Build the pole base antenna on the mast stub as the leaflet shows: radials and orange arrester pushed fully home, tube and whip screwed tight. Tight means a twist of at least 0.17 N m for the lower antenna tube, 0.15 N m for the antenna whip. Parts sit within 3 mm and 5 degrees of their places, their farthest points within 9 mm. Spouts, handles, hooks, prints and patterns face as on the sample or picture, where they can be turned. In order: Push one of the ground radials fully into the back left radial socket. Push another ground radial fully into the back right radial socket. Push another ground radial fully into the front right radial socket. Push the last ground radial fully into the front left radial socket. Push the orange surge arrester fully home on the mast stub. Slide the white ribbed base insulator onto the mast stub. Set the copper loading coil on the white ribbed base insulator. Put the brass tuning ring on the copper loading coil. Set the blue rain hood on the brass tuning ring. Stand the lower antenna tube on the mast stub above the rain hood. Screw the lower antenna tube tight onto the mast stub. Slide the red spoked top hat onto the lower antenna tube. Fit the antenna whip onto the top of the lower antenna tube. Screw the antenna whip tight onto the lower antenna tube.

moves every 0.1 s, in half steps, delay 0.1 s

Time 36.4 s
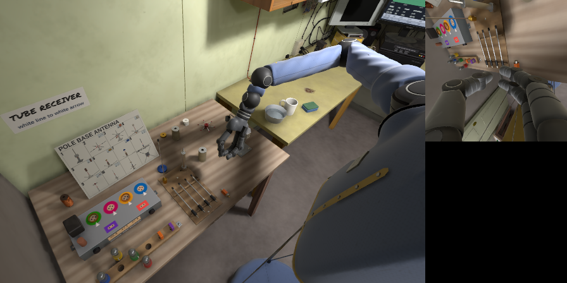C548 R527702411466581452578553533013t500481677i515516678m485516678e656615490

R460564452524492478500
R462562454528492480500e348522487
R466560454530490482500e344506481
R468558458530488484500e346504471
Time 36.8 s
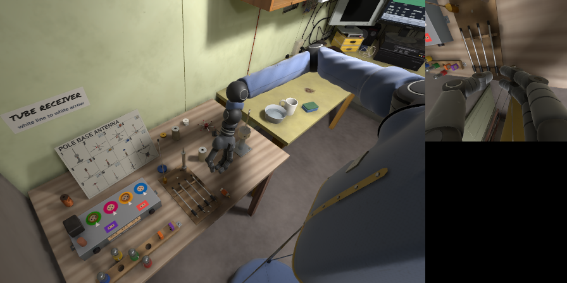C548 R519715403481591463582535544013t500481676i515517678m485517678e623622488

R470554458532486484500e348514459
R472548460534484486500e348516447
R476540464532486488500e360498447
R482526474528488492500e382476455
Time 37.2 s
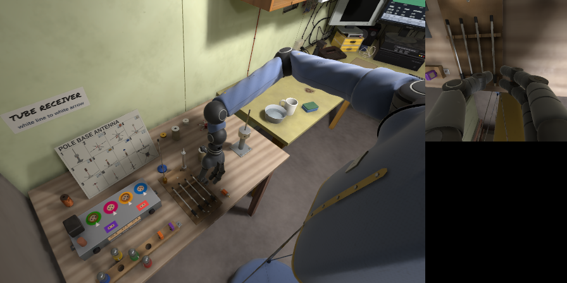C548 R513729395495598483580514558013t500481676i515517678m485517678e589624480

R490512486518492496500e426470473
Re470484490
hold
hold
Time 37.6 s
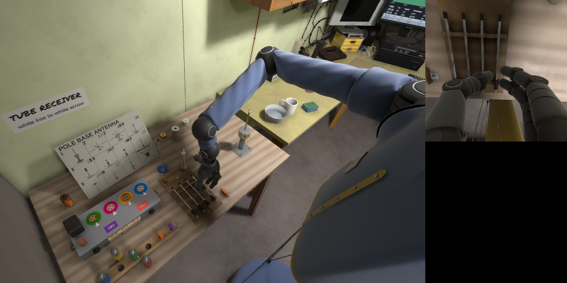C548 R509734391500600500576500565013t500481676i515517678m485517678e572620473

hold
hold
hold
R500498496
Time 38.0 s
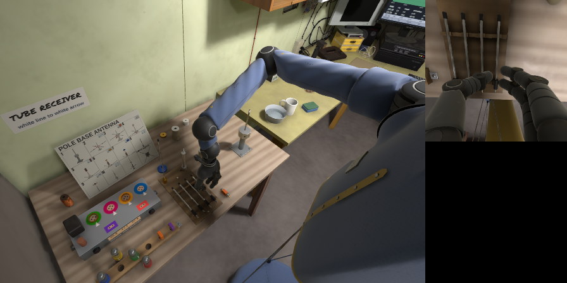C548 R510734391500600500576500565013t500481676i515517678m485517678e571620473

R502496494
hold
hold
R500500498
